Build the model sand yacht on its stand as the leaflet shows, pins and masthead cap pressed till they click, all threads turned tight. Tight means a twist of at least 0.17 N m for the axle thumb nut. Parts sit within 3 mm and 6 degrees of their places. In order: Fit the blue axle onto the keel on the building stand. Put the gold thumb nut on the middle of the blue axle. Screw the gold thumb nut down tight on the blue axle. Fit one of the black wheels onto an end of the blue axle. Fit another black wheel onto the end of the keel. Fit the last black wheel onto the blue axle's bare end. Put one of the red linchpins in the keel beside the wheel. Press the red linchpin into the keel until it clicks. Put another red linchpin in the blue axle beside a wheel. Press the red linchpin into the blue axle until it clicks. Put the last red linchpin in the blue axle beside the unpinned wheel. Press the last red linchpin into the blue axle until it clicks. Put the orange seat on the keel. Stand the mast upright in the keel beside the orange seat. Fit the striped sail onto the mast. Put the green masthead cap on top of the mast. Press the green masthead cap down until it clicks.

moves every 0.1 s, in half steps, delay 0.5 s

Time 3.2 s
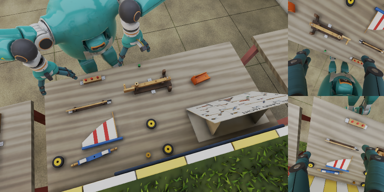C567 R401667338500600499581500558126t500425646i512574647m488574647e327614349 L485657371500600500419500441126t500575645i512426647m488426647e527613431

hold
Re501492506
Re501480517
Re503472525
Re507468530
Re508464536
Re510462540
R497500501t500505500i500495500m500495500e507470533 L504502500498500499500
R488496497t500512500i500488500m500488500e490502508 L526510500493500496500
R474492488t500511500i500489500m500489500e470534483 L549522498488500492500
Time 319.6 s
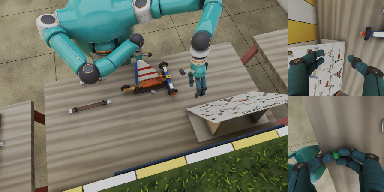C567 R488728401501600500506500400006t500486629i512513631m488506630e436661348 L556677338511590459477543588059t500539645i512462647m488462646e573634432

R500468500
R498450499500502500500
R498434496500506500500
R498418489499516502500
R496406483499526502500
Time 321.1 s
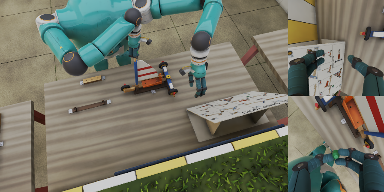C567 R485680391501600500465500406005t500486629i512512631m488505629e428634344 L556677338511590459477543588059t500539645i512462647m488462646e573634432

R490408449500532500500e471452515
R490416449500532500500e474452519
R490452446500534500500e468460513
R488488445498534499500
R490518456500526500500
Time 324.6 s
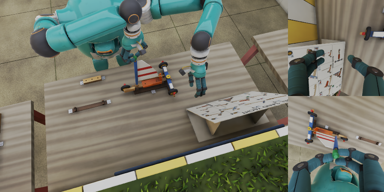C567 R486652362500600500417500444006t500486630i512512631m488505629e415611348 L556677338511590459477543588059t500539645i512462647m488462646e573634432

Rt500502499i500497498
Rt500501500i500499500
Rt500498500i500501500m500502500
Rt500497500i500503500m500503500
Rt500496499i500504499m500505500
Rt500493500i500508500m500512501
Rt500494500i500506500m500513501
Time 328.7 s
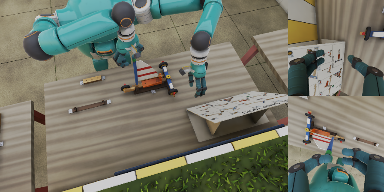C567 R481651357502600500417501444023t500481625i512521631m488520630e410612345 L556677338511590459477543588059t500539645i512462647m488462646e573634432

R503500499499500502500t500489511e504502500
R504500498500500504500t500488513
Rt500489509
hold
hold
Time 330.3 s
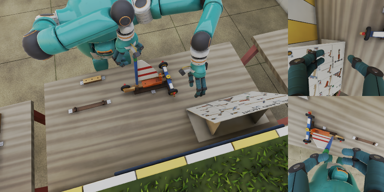C567 R481648357501600500417501444031t500473634i512521631m488520630e410610346 L556677338511590459477543588059t500539645i512462647m488462646e573634432

R500500500
R503500502
R511502505
R518504509
R523504512
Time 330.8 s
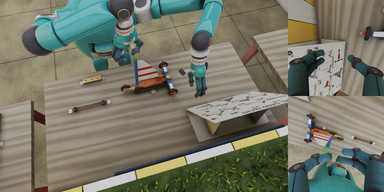C567 R480643356500600500417500444026t500478630i512521631m488520630e411608347 L556677338511590459477543588059t500539645i512462647m488462646e573634432

R523506512
R518512509
R513516506
R506522502
R503526499
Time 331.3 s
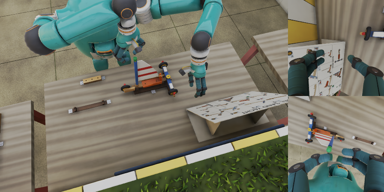C567 R484643358500600500417500444026t500478629i512521631m488520630e414608349 L556677338511590459477543588059t500539645i512462647m488462646e573634432

R500526500
R500526500
R500526500
R498526499
R494516498
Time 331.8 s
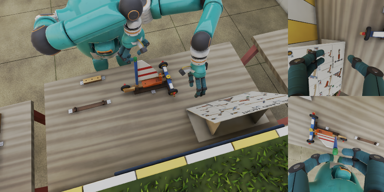C567 R487648360500600500417500444026t500478629i512521631m488521630e416610349 L556677338511590459477543588059t500539645i512462647m488462646e573634432

R491506496
R489500495
R489500495
R491500496
R491500496
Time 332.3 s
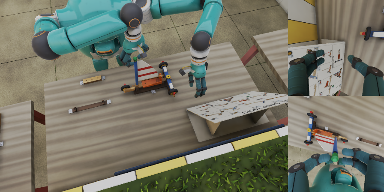C567 R486654359500600500417500444026t500478629i512521631m488521630e415613346 L556677338511590459477543588059t500539645i512462647m488462646e573634432

R491500496
R493500496
R497500498
hold
R502500501
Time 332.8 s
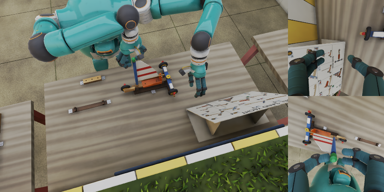C567 R483654358500600500417500444026t500478629i512521631m488520630e413613345 L556677338511590459477543588059t500539645i512462647m488462646e573634432

R504500500
R506500502t500501500
R506500502
R506500502
R506500502
R506500502
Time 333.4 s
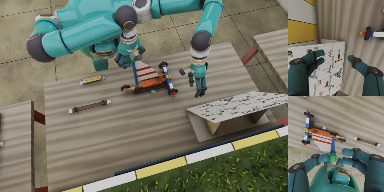C567 R483654358500600500417500444026t500477629i512521631m488521630e412613345 L556677338511590459477543588059t500539645i512462647m488462646e573634432

R506500502
R506500502
R506500502
R506498502
R503494502
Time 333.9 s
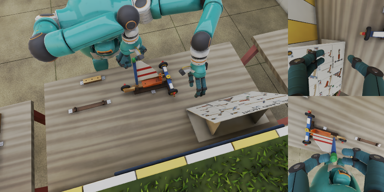C567 R484654358500600500417500444025t500478630i512521631m488521630e414613345 L556677338511590459477543588059t500539645i512462647m488462646e573634432

R502488501
R500482500
R500478500
R500474500
R500472500
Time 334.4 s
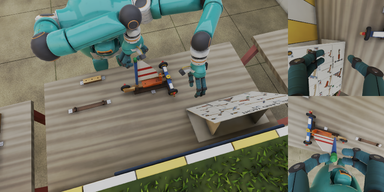C567 R486654359500600500417500444025t500478630i512521631m488520630e415613346 L556677338511590459477543588059t500539645i512462647m488462646e573634432

R500474500
R500484500
hold
hold
R497498501t500499500m500501501
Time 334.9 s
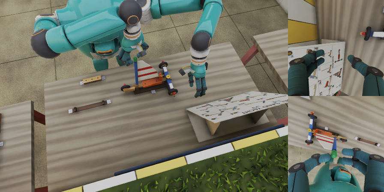C567 R486648359500600500417500444025t500478630i512521631m488521630e416611348 L556677338511590459477543588059t500539645i512462647m488462646e573634432

R485486505t500491500i500509500m500510501
R469472508t500486505i500517508m500518509
R450466511t500484512i500516513m500516513e457476496
R436470514t500487513
R427482517i500506506m500506506
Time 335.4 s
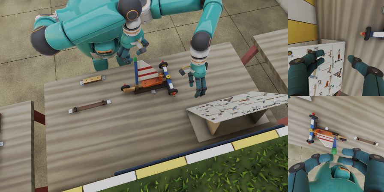C567 R486645359500600500417500444026t500478630i512521631m488521630e416610349 L556677338511590459477543588059t500539645i512462647m488462646e573634432

R427494517i500504503m500504503
R438508515t500499501
R455518511
R474514507t500499500
hold
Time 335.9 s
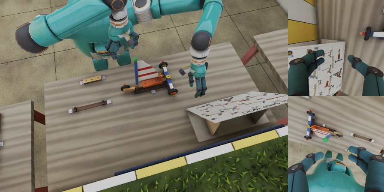C567 R472638362501600499417500444064t500458643i512540644m488540644e404605347 L556677338511590459477543588059t500539645i512462647m488462646e573634432

Rt500499500
hold
hold
hold
hold
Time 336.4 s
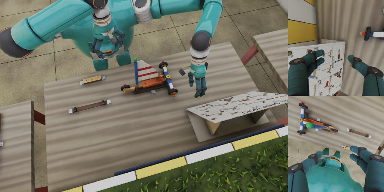C567 R462640365501600500417500444069t500457644i512543645m488543645e395606344 L556677338511590459477543588059t500539645i512462647m488462646e573634432

hold
hold
hold
hold
hold
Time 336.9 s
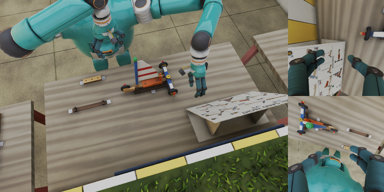C567 R462640365500600500417500444070t500456644i512543645m488543645e395606344 L556677338511590459477543588059t500539645i512462647m488462646e573634432

hold
hold
hold
hold
hold
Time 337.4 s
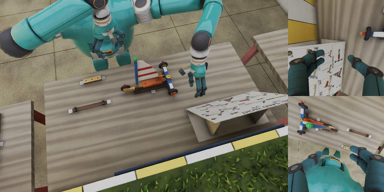C567 R462640365500600500417500444070t500456644i512543645m488543645e395606344 L556677338511590459477543588059t500539645i512462647m488462646e573634432

done
